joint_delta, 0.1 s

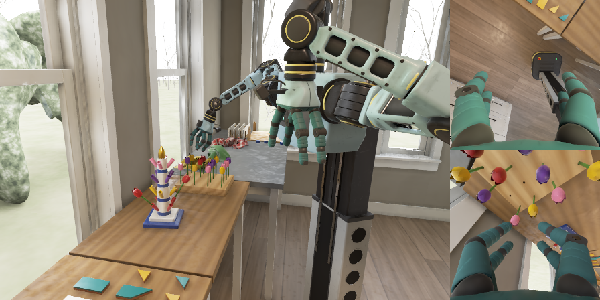R joints 57 124 -89 113 -74 35 50, 303 -563 232, 41 0 -91, -32 93 -15, 40, tips 19 -28 131, 19 28 131, -19 29 131, -19 -29 131. L joints 106 91 -73 132 -66 114 -44, 296 331 450, 0 0 -100, 0 -100 0, 112, tips 19 66 131, 19 -66 131, -19 -66 131, -19 66 131. Torso joints 812. Base. Camera 607 854 604, -29 -92 -26, -96 30 1

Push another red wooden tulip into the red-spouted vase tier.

R524485460388576531486501t500500499i500500500m500500500r500500500 B500500500
